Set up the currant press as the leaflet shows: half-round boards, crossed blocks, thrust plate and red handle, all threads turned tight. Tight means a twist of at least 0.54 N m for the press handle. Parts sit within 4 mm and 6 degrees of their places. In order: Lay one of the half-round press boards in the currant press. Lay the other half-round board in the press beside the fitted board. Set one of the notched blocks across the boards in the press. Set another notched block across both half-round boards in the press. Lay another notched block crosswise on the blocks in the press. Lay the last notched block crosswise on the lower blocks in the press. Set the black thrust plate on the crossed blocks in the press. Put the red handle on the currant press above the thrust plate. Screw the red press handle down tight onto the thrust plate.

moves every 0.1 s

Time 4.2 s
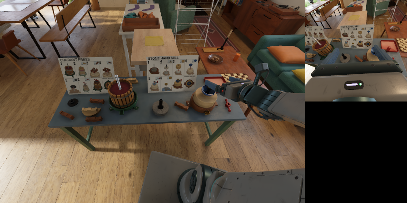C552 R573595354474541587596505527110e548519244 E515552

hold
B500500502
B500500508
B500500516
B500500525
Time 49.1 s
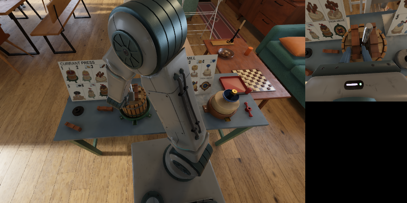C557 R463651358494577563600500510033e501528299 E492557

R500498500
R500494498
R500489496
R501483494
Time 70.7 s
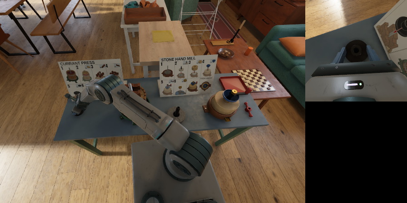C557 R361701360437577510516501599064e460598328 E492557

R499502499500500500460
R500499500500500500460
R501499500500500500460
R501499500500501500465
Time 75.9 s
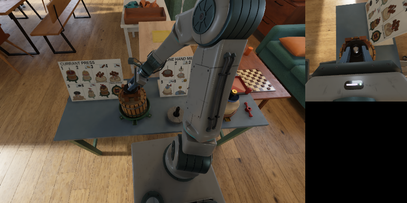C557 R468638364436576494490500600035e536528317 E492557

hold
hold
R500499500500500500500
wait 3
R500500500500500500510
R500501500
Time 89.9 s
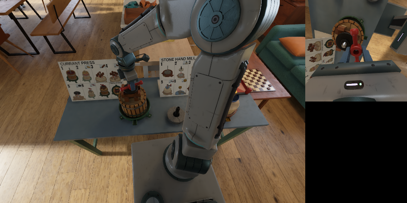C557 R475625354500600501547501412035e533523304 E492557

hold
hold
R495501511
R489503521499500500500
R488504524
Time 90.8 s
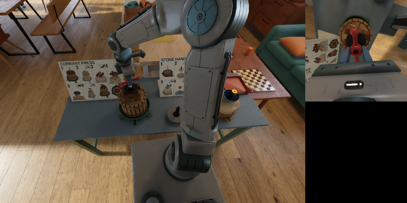C557 R470628364500600500547500411035e532529317 E492557

R500506500
R500506499
R500506500500502499500
R500504500500510500500
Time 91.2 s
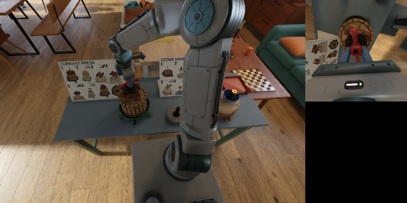C557 R469631364501600500546500411036e531529319 E492557

R500502500500519500500
R500502500500532500500
R500502500500543500500
R500502500500549500500
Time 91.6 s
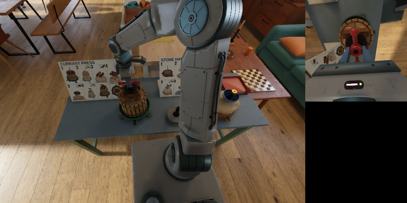C557 R469631364500600500503500400035e528528316 E492557

R500502500500552500500
R500502500501553500500
R500502500501553500500
R500502500500553500500
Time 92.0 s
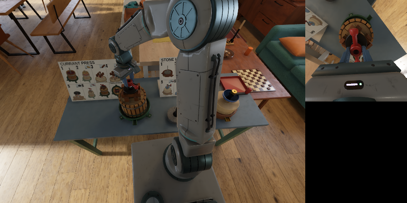C557 R469631365500600500431500427036e523527313 E492557

R500501500500553500500
R500501500501553500500
R500501500501548500500
R500501500500529500500
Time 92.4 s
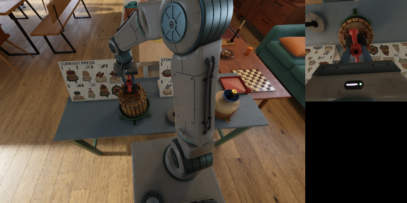C557 R470631365500600500400500495036e520526310 E492557

R500501500500510500500
hold
hold
R500499500
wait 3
R500500500500500500540
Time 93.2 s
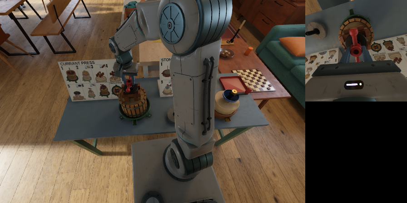C557 R470631365500600500400500504035e520526309 E492557

R500500500500500500540
R500501500500500500540
R500501500500500500540
R500500500500500500534
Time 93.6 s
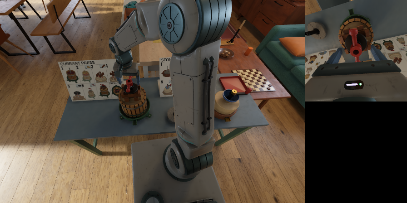C557 R470632365500600500400500504105e520526310 E492557

hold
hold
hold
R501501500
R506507508500499500500
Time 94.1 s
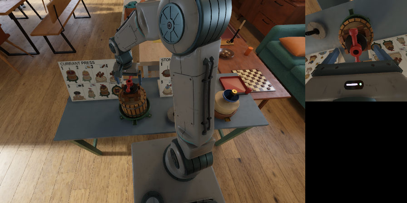C557 R470632365500600500400500504110e520526310 E492557

R513513518500497499500
R522511525499495499500
R530504525500495500500
R538500515500494500500
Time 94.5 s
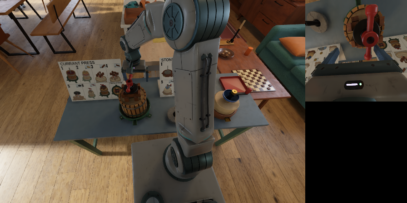C557 R480635375501600500400501497110e522529315 E492557

R542499502500493500500
R538500486500493500500
R529499473500493500500
R511499465500492500500
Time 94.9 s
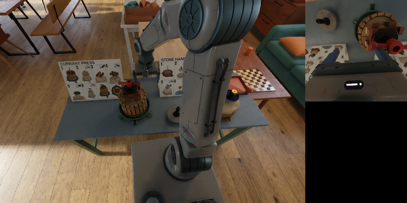C557 R494635368501600500401501486110e528525309 E492557

R493500463500492500500
R476500471500492500500
R463500483500492499500
R459501500499491499500
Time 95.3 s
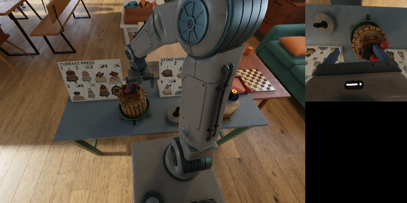C557 R483635358501600500403501476109e526523302 E492557

R457502515499490500500
R469501533500491500500
R486500543500492500500
R506500544500493501500
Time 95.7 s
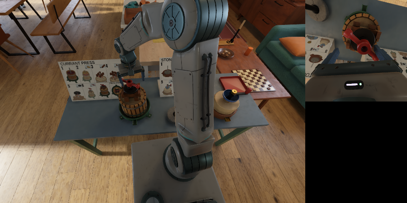C557 R474635372502600499407501463110e521529315 E492557

R523500538500493501500
R535500523501493500500
R540500507501494500500
R537499487500494500500
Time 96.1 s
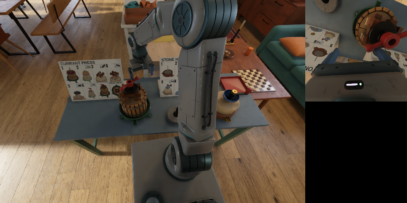C557 R488635380501600500411500454110e527530319 E492557

R527499473500493500500
R508500464500492500500
R489500462500492499500
R472500471500492499500
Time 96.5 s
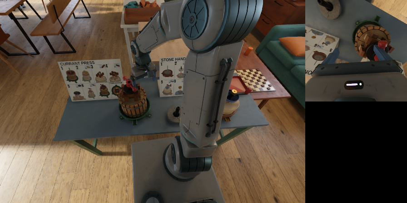C557 R489635366501600501417501444109e529525308 E492557

R461500483499492500500
R457500501499492500500e489509519
R459500520499492500500
R472500535499492501500
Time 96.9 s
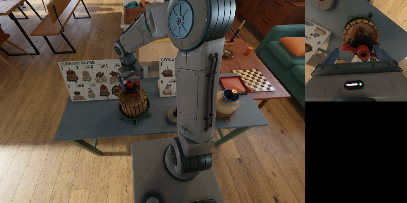C557 R472635369502600499424501435110e524528315 E492557

R487500544500493501500
R508500542501493500500
R523501536501493500500
R534500520501494500500
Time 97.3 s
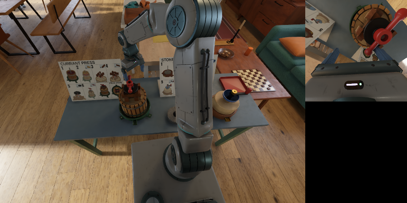C557 R477635385501600500432501426110e525534326 E492557

R540500503500494500500
R534499484500493500500
R522500470500492500500
R504500462500492500500
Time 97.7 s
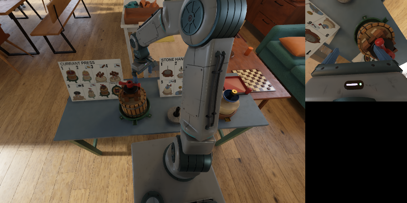C557 R488636377501600500440501420110e531530319 E492557

R487499461500492500500
R471499471499492500500
R459500484499492500500
R458501500499493500500
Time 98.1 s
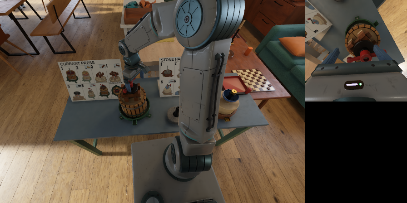C557 R476636367501600500450501414109e527528315 E492557

R463500512500494500500
R474500517500495500500
R485500516500497500500
R493500510
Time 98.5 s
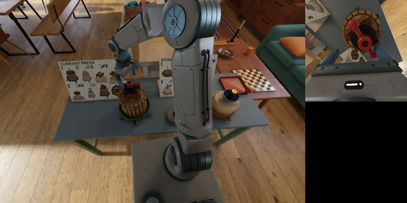C557 R466635373502600500456501410110e522533322 E492557

R497500504500500501500
hold
hold
R499499511
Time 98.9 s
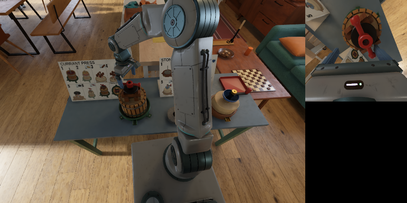C557 R466635374501600499456500410110e522533324 E492557

R500499523501500501500
R509499531
R520500532500501501500
R532500524
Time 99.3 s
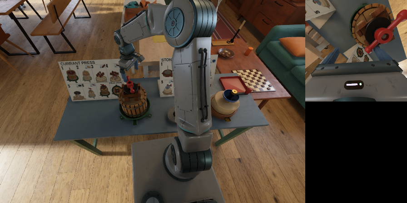C557 R471635387500600500456500410110e524537329 E492557

R539500511e522496498
R539499493
R533499478
R520499466
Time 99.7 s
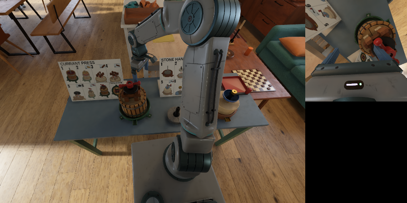C557 R486635382499600500455500411110e532533324 E492557

R505500460
R488500463
R476500469
R469500481
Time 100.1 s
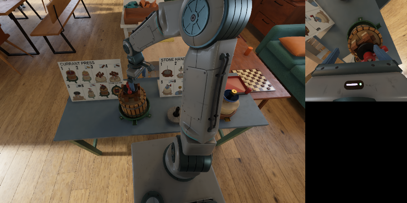C557 R480635368500600501455501411109e530527315 E492557

R470500492
R477500499
R485500501
R488499495
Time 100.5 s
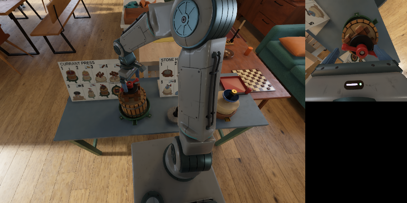C557 R472635368500600500455500410110e526529317 E492557

R490499488
R494500490
hold
hold
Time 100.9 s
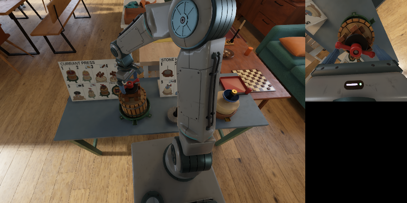C557 R470635364500600500455500410110e525528316 E492557

hold
R500499500500505500468
R500500500500510500500
R500500500500512500500
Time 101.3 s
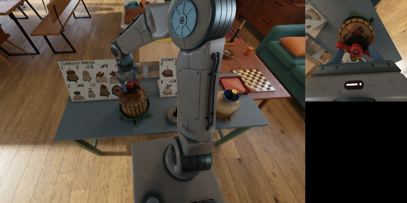C557 R470635365500600500447500415078e525528316 E492557

R500500500500512500500
R500500500500512500500
R500500500500512500500
R500500500500512500500
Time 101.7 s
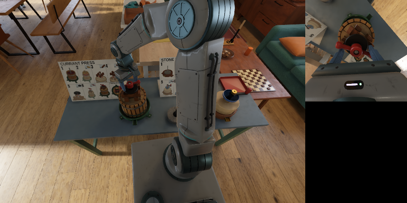C557 R470635364500600500433500426078e524528315 E492557

R500500500500512500500
R500500500500512500500
R500500500500512500500
R500500501500512500500
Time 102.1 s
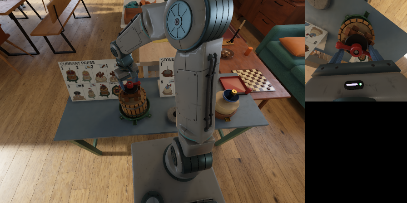C557 R470635364500600500421500438078e523528314 E492557

R500499501500512501500
R500499501501510501500
R500500501501508500500
R500500500500500500500
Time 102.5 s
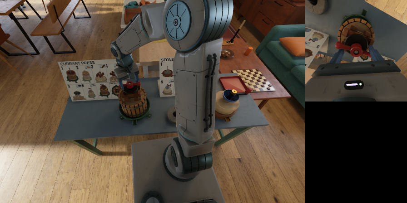C557 R470635365499600500416500446078e522528314 E492557

hold
hold
hold
hold
R500500500500499500500
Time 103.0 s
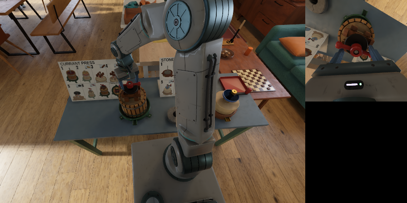C557 R470635364499600500417500445078e523528314 E492557

R500499500500494500500
R500496500500489500500
R501488500500491500500
R500478500
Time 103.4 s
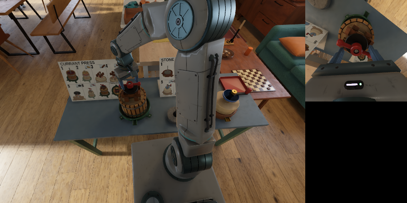C557 R470633364499600500424500436078e524527313 E492557

R500467500
R501460498
R506458491
R510459483500500500532
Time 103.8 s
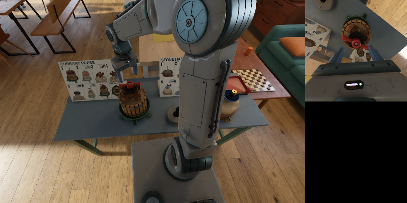C557 R471617363499600500424500435078e526523303 E492557

R514465477
R515473475
R512482480
R508489487
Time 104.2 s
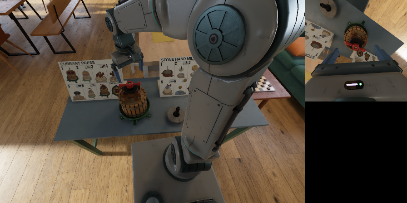C557 R477604354499600501424500435110e529519288 E492557

R505495494
hold
hold
hold
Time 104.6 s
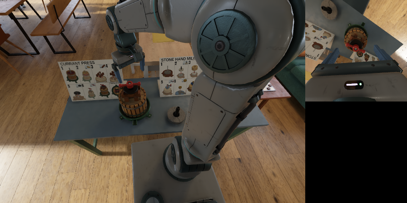C557 R478603352499600501424500435110e530518285 E492557

hold
hold
hold
hold
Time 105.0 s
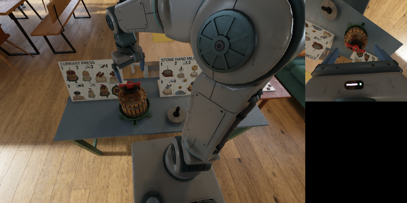C557 R478603352499600500424500435110e529518285 E492557

hold
hold
hold
hold
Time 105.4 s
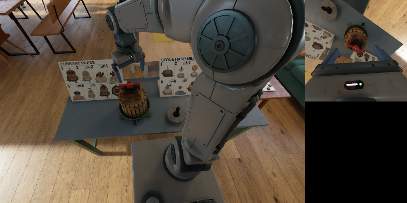C557 R478603352499600500424500435110e529518285 E492557

done
